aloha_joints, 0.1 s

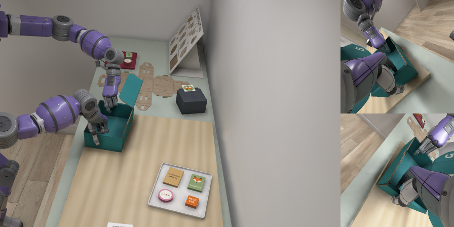R joints 88 32 -65 82 69 -72 -42, 580 -111 50, 20 -32 -93, 17 94 -28, 13, tips 14 28 123, 15 67 125, 7 43 71, -10 40 63. L joints 105 32 -92 64 118 -61 -79, 597 104 70, 17 1 -99, 12 99 3, 24, tips 15 -19 124, 16 -75 125, 6 -43 74, -10 -41 66. Torso joints 445. Base. Camera 794 -1258 1038, 4 81 -58, 99 3 10
[1.839, 0.553, -1.599, 1.110, 2.064, -1.056, -1.381, 0.25, 0.015, -0.019, 0.124, 0.016, -0.075, 0.125, 0.006, -0.043, 0.074, -0.010, -0.041, 0.066, 1.531, 0.550, -1.141, 1.437, 1.200, -1.256, -0.741, 0.13, 0.014, 0.028, 0.123, 0.015, 0.067, 0.125, 0.007, 0.043, 0.071, -0.010, 0.040, 0.063, 0.445, 0.000, 0.000, 0.000]

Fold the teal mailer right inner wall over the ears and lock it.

[1.826, 0.534, -1.604, 1.077, 2.064, -1.063, -1.396, 0.27, 0.015, -0.020, 0.124, 0.016, -0.074, 0.125, 0.006, -0.046, 0.083, -0.010, -0.041, 0.066, 1.531, 0.552, -1.140, 1.429, 1.205, -1.256, -0.752, 0.00, 0.019, 0.061, 0.109, 0.021, 0.034, 0.111, 0.007, 0.043, 0.068, -0.010, 0.040, 0.060, 0.444, 0.000, 0.000, 0.000]
